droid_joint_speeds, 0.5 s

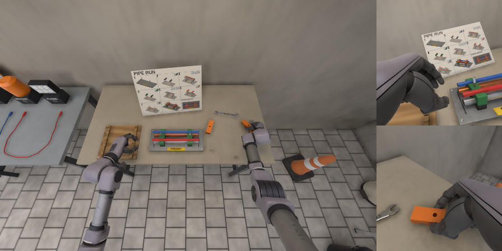R joints 29 9 37 -17 -27 86, 647 -407 9, 44 31 -85, 45 -89 -9, 13, tips 14 26 124, 22 65 126, 5 43 73, -11 40 65, -27 38 58. L joints -13 17 116 28 -42 18, 475 273 153, 34 -41 -84, -94 -15 -31, 26, tips 15 -26 124, 22 -67 125, 5 -68 125, -11 -40 66, -27 -37 60. Torso joints 608. Base. Head 0 63. Camera 223 0 853, 45 0 -89, 0 -100 0

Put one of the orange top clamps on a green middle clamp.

[-0.15, 0.00, 0.57, 0.05, -0.46, 0.01, 1.00, 0.003, 0.018, -0.006, 0.000, -0.013, -0.007, 0.000, 0.000, -0.009, 0.000, 0.000, -0.008, 0.000, 0.000, -0.005, 0.00, 0.00, 0.00, 0.00, 0.00, 0.00, 0.73, 0.000, 0.000, 0.000, 0.000, 0.000, 0.000, 0.000, 0.000, 0.000, 0.000, 0.000, 0.000, 0.000, 0.000, 0.000, 0.000, 0.000, 0.000, 0.000, 0.00, 0.00]
